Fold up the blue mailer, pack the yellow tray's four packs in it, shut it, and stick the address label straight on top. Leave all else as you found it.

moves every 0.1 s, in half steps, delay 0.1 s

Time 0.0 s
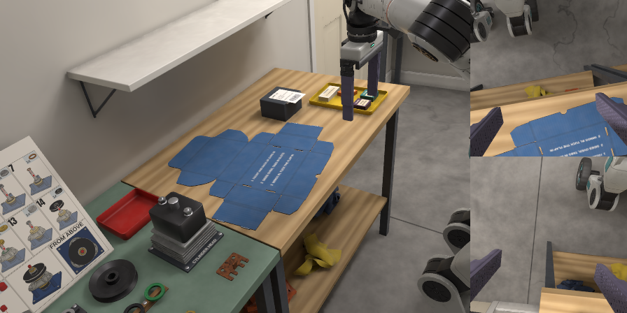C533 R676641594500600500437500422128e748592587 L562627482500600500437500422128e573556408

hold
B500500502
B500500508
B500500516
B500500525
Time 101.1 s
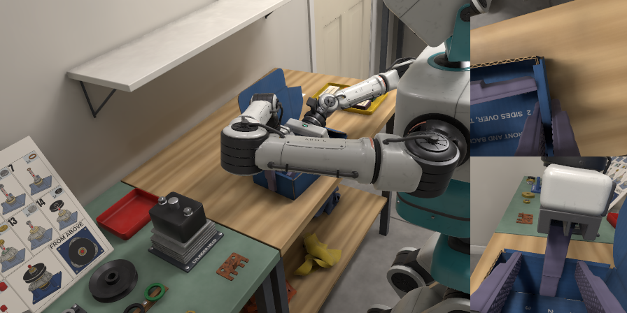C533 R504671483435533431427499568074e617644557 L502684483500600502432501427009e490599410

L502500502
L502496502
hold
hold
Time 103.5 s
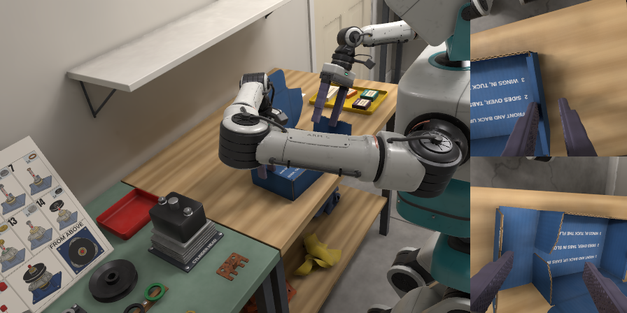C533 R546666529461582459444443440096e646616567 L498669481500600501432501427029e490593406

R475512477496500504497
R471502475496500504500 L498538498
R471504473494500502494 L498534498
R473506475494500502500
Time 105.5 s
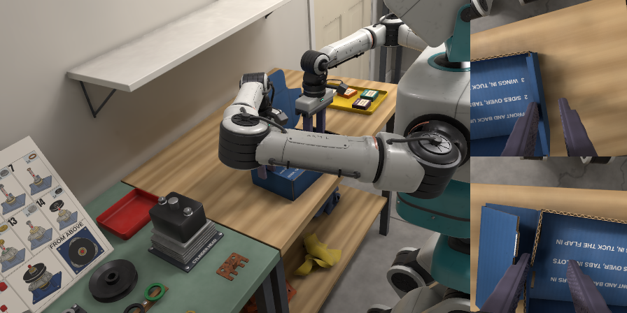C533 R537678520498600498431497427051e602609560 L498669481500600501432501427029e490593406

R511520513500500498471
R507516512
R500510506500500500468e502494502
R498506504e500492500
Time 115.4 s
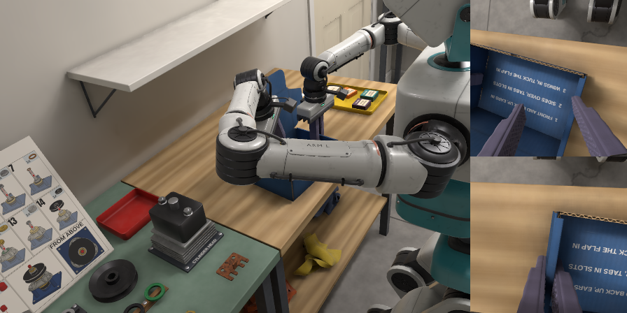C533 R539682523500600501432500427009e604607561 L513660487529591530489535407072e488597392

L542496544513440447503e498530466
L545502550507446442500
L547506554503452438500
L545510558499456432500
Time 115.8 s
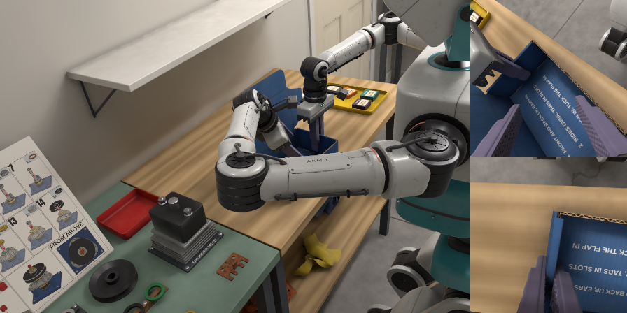C533 R539682523500600501432500427009e604607561 L522659496545575549537535414075e488605388

L545512562497462430500
L543514564499470438500
L541512564502478450500
L537512560506486466500
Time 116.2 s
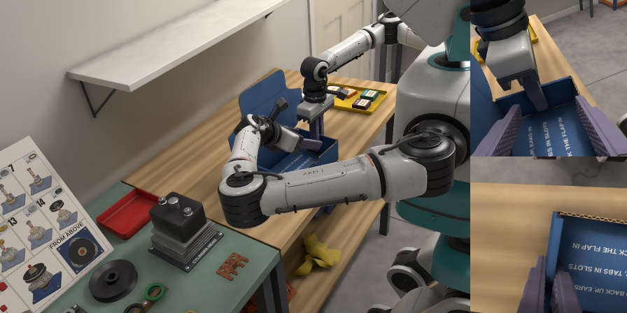C533 R539682523500600501432500427009e604607561 L533661509561550562569506428075e488620394

L533510554511494481500
L526510547511500489500e510536536
L522510539510500492500
L513514523
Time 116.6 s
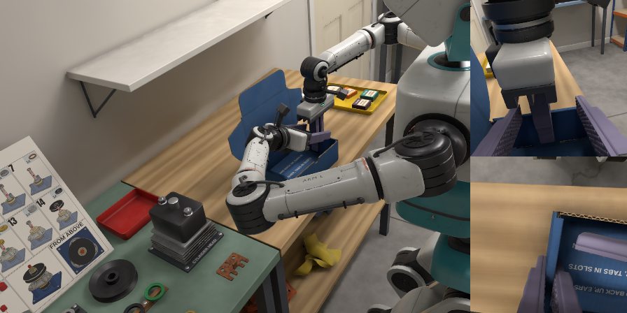C533 R539682523500600501432500427009e604607561 L540663521565536567572500431075e491629402

R498520502 L502518508
R498522504 L496522500
R500526506 L494526496
R502528508 L492536494
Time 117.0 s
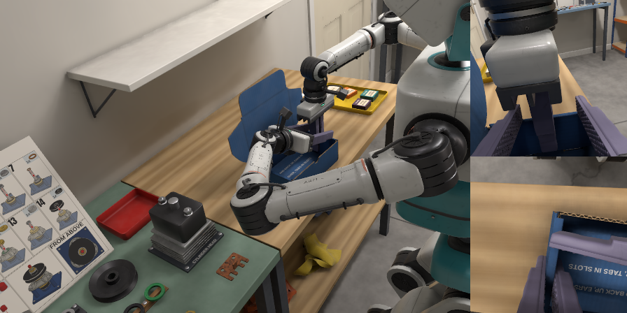C533 R539682523499600501432500427009e604607561 L541665522565533568572500431075e492632403

R504530510 L490542493
R505528512 L492542492
R507528512 L498528498
hold
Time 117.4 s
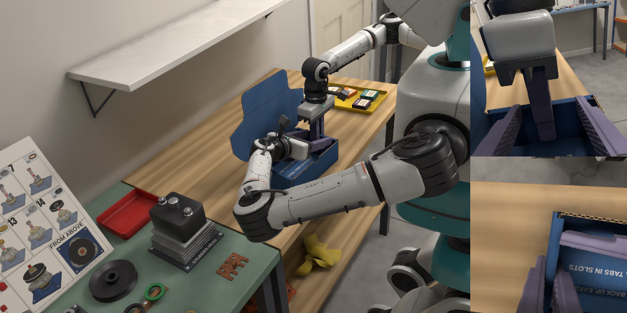C533 R539683523498600499432498427009e605608561 L540670521565533568573500431074e492634401

R506530510 L500508502
R506530510502502496500
hold
R506528510
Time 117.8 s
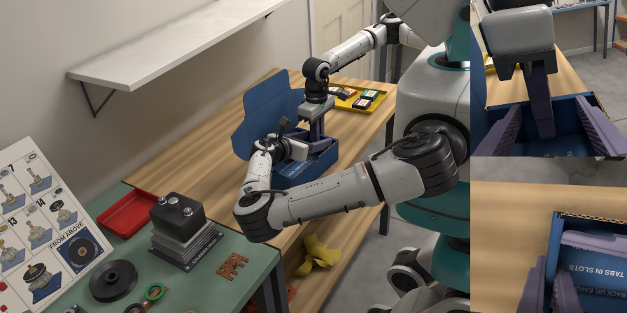C533 R539683524498600499432498427009e606608562 L540671521564534568573500431075e492634401

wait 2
R502520508
R500512504502500496515
R498506502
R496504500500500496519
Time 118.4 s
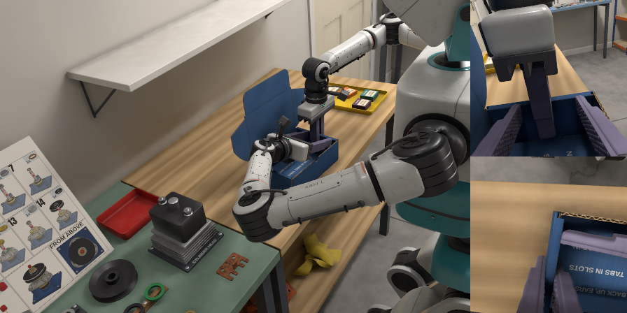C533 R539684524498600500432499427017e605608561 L540671521564534568573500431075e492634401

hold
R498498498
R500498500
hold
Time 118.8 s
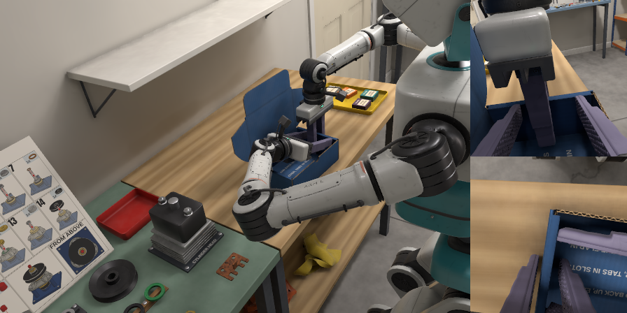C533 R539684524500600500432500427028e604608561 L540671521565534568572500431075e492634402

hold
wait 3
R502500498
R504498498
hold
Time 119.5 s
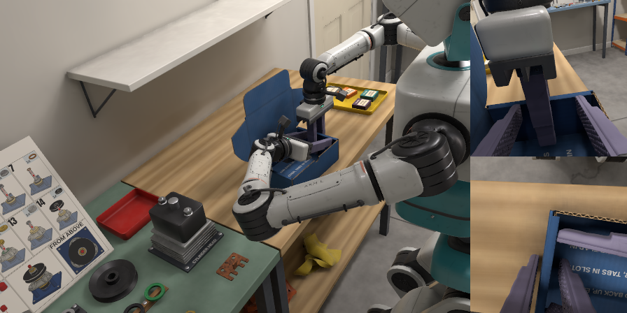C533 R539683523500600500432500427028e604608561 L540671521565534568572500431075e492634402

hold
hold
R500492500 L494482492
R502480502 L487464483500500500496
R502462502 L478452467
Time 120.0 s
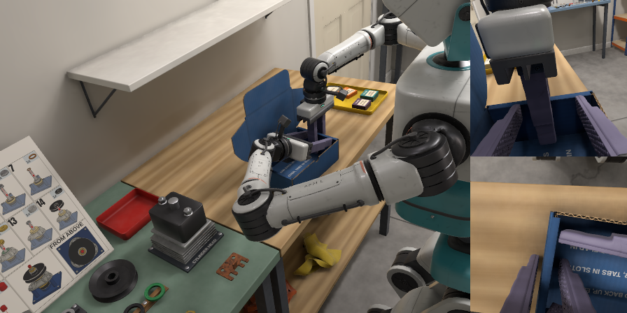C533 R539682524500600500432499427028e605607561 L539668520565534568572500431075e491631400

R502448502 L470450451502500498487
R500438502 L453448432
R502436504 L440448417504500496491e500474416
R507458516 L434446411506500496500
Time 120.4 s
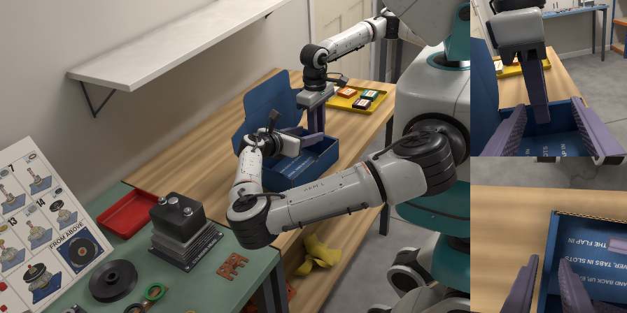C533 R540670524500600500432499427028e606601561 L530657508565533569573500432053e490626384

R511486525e518490507 L430444413506500494492
R509510520e512498505 L426440420508502492500
R502524506 L420440424510502492493
R500530500 L416440426510502492500
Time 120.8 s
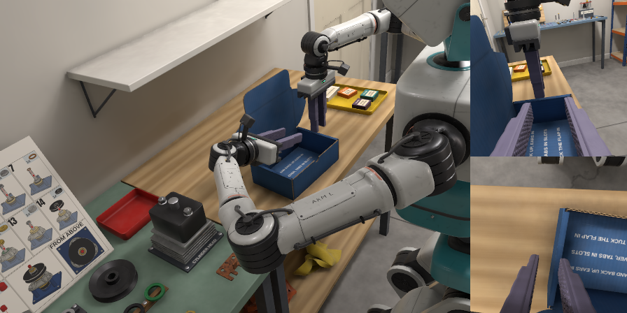C533 R542668528500600499431499427028e609601562 L514644489566526571573500432038e493622369

R500528500 L413436434511502489495
R502534500 L404436467513500487500
R502540500 L396440501515500485500
L410452539515502483500
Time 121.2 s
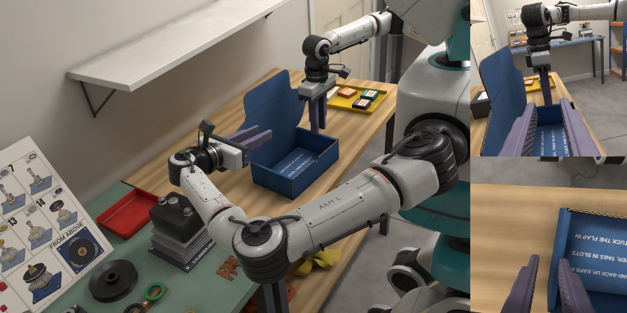C533 R541669528498600499432498427027e609601563 L494630478568514572573500432033e492621372

R502540502502500496500 L433466563513500485500
L463482568509500490500
L485494557506500492497
L492502534
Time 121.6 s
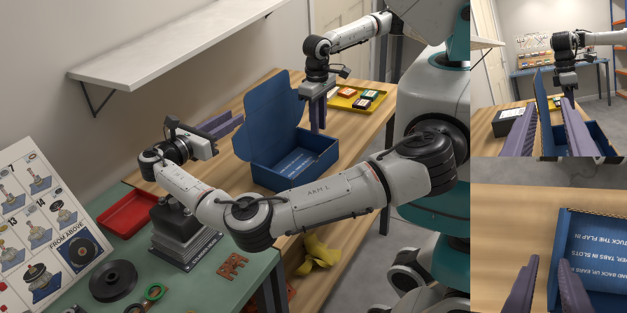C533 R541669528498600499432498427027e609601563 L483623489569502572572500431033e489623390

L495504514
L496502506500498500500
hold
hold
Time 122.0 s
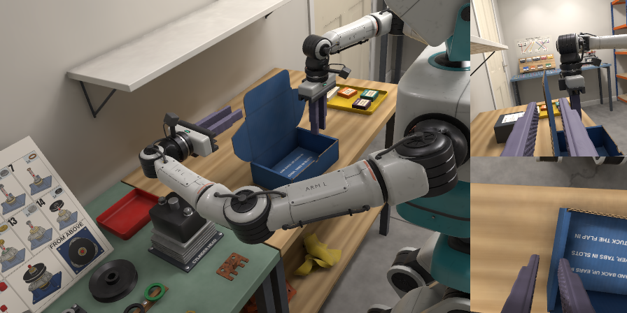C533 R541669528498600499432498427027e609601563 L482623492569500573573500431030e489623391

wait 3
L492506504
hold
hold
L496504504
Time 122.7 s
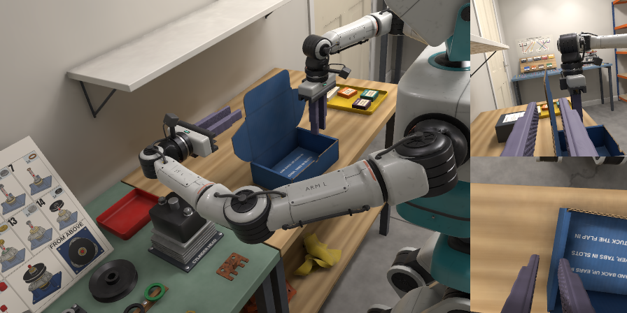C533 R541669528498600499432498427027e609601563 L482623492569500573573500431030e489623391

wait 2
R502518502 L496504504500500498500
R504494506502500496516
R515470529504502498500
R529452559504504502535
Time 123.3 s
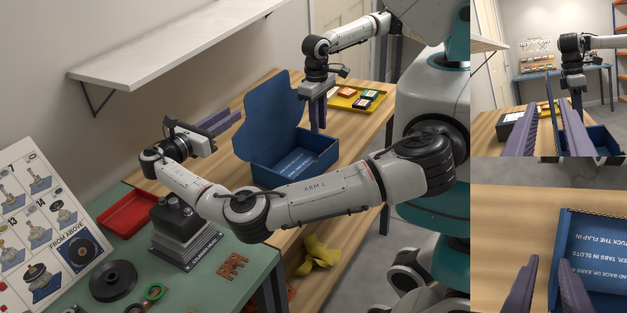C533 R542667529500600499432499427028e611600563 L481624493569500573573499431030e489624391

R544466588504504504500
R554490611506506504513
R558504619506506506500e597506517 L498502500
R558510619506506506500e593508509 Le498492500
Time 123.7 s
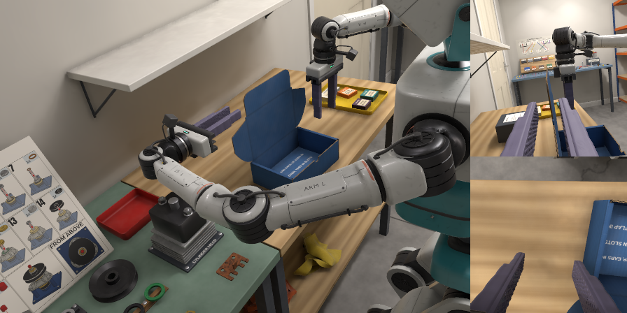C533 R553662550497600503429500430066e630600567 L481624493569500573573499431030e489624391

R558512619506506504500e580510504
R558512619506506504500 L500500500
R558512619506508504500
R558512619506508504500
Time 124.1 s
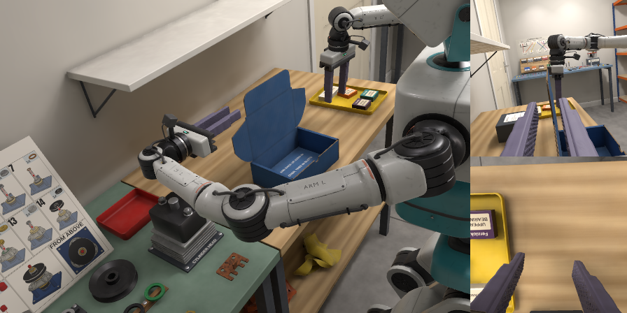C533 R566664576493599507426499433066e647603567 L481623493569500573573499431030e489623391

R558512619506506504500
R558514617506506504500
R553518609506506504500
R545524594506506504500
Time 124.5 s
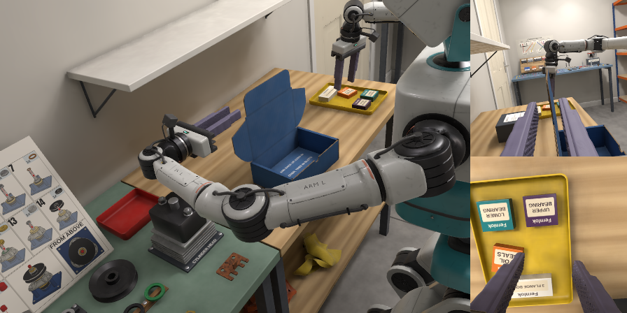C533 R579667602490599511422499437066e656606566 L481623493569500573573499431030e489623391

R527536559
R513542525
R502528508
hold
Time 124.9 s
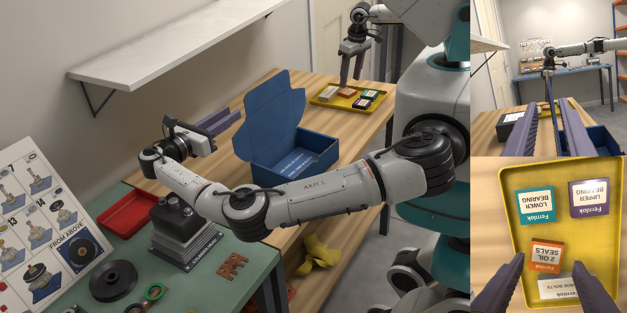C533 R585674613490599513421500439066e657608566 L481624493569500573573499431030e489623391

hold
hold
hold
R500500500
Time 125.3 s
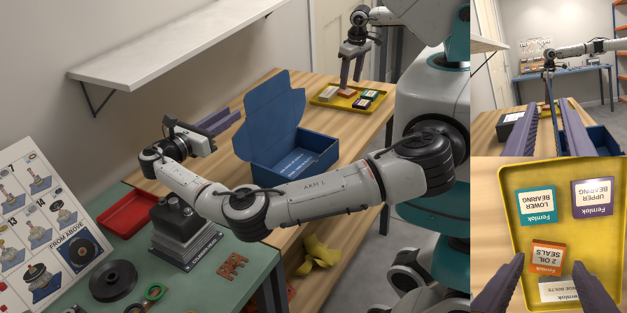C533 R585675613489599513421500439066e657608566 L481624493569500573573499431030e489623391

R500510500500500502497
R500528500
R500540498e498502500 Le500500500
R500542500
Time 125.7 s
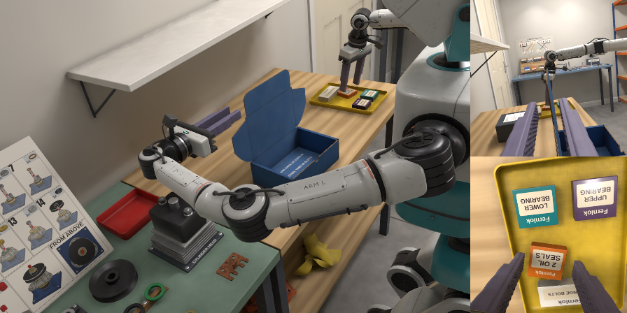C533 R585680613489598513421499439063e657608566 L481624493569500573573499431030e489623391

R498534500
R500526500
R500514500
hold
